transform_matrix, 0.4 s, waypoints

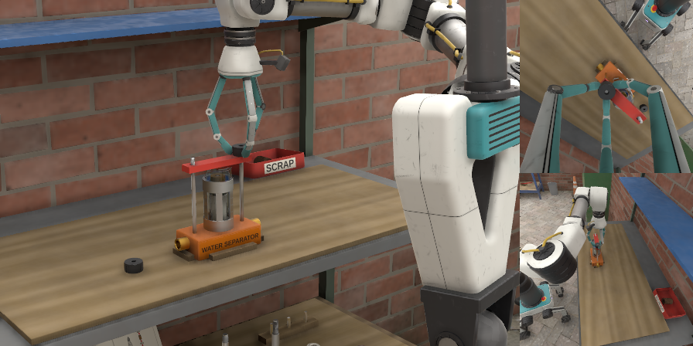R 578 -159 202, 0 1 -100, -3 100 1, 28, tips 0 -20 199, 19 10 199, -17 10 199. Base. Camera -491 1066 637, 61 -74 -29, -77 -64 -1
matrix: -1.000 -0.029 -0.004 0.578 -0.029 1.000 0.009 -0.159 0.004 0.009 -1.000 0.202; gripper: 0.028; thumb: 0.000 -0.020 0.199; index: 0.019 0.010 0.199; middle: -0.017 0.010 0.199
base: 0.000 0.000 0.000

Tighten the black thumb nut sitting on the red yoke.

matrix: -0.580 0.814 -0.003 0.579 0.814 0.580 0.003 -0.159 0.004 -0.001 -1.000 0.201; gripper: 0.013; thumb: 0.000 -0.008 0.195; index: 0.002 0.003 0.193; middle: -0.001 0.000 0.193
